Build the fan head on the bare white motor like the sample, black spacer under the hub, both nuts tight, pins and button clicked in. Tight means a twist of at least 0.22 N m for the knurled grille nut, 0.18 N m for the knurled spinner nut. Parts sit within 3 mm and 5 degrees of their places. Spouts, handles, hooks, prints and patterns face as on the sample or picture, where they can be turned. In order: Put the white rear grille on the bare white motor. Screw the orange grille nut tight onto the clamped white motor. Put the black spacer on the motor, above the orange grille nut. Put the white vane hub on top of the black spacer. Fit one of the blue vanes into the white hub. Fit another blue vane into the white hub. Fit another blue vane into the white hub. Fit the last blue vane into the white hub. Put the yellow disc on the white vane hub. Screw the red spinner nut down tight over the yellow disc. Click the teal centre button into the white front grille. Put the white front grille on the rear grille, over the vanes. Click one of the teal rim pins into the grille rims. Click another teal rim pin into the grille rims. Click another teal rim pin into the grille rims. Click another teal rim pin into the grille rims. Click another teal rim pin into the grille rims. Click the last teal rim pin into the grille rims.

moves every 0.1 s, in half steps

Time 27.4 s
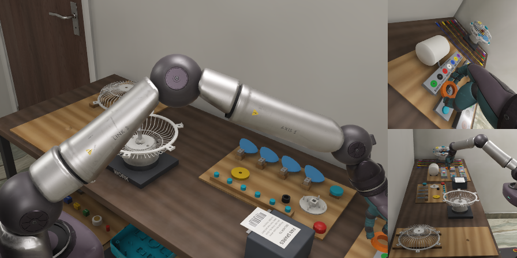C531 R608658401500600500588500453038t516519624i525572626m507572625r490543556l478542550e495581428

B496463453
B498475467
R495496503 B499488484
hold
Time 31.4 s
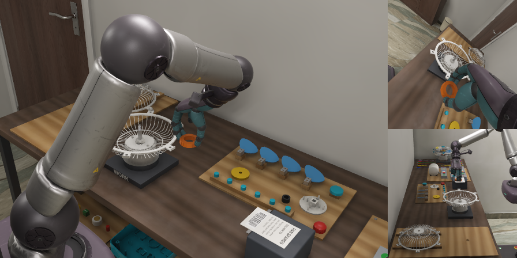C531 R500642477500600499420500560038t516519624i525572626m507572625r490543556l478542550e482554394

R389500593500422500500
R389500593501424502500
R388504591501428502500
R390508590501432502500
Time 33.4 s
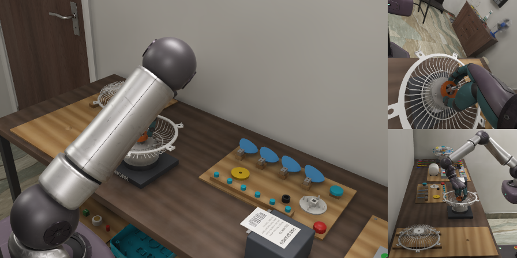C531 R467658505500600500401500490038t517519624i524572625m506572625r490543556l478542550e492574430

hold
hold
R501498497
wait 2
R501500497
R503502496
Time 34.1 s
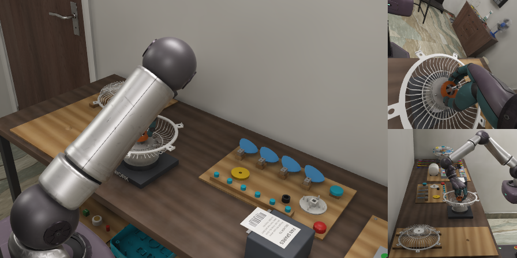C531 R467658505500600500400500490038t516519624i524572625m506572625r490543556l478542550e492574430

R504506498
R503510496
R501510497
R499508498t500522495m501490497
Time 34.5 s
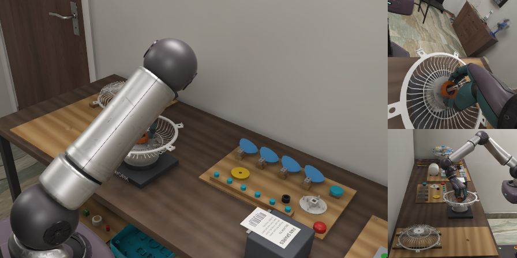C531 R467659505500600500400500490038t516519624i524572625m506572625r490543556l478542550e492574430

R499504498
hold
R501500497500500500500
hold
hold
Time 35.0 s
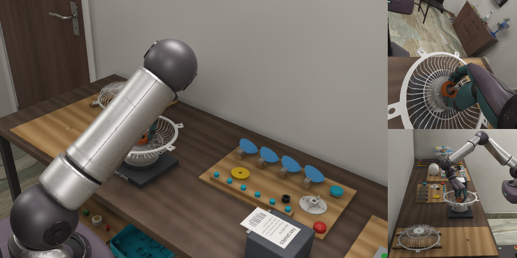C531 R467660505500600499401500490038t516519624i524572625m507573625r490543556l478542550e492575430

R501498497500524500500
R499500498500552500500
R499500498500586500500
R498500501500610500500
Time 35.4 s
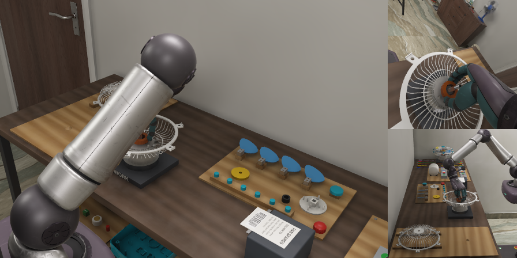C531 R467660505500600499402500521038t515519624i524572625m507573625r490543556l478542550e492571426

R498500501500624500500
R498500501501630502500
R498500501503632501500
R500500500502628499500
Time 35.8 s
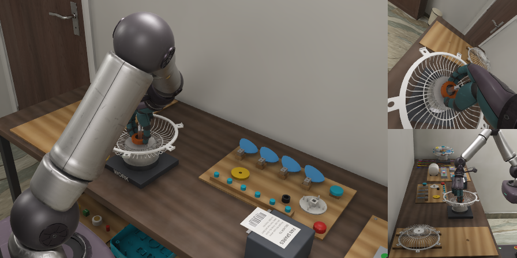C531 R467660505499600499443500582038t514519624i524571625m507572625r490543556l478542550e482558415

R500500500502614499500
R500500500502598499500
R500502500502584499500
R500500500502572499500t503523495i498490498e393476520
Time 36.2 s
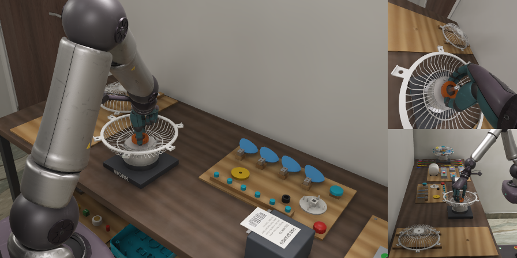C531 R467660505499600500496500600038t514519624i524571625m507572625r490543556l478542550e464550413

R500500500502562499500
R500500500500554500500e403492524
R500502500500550500500
R501502502499548498500t504523495m499489497e403502526
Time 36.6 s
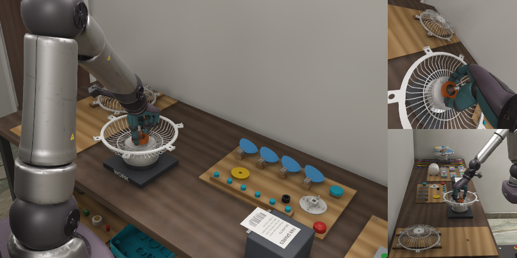C531 R467660505498600500528500596038t514519624i524572625m507572625r490543556l478542550e447547416

R500502500499548498500
R500502500499552498500
R500500500499556498500e388520530
R499500503499558498500e395526528
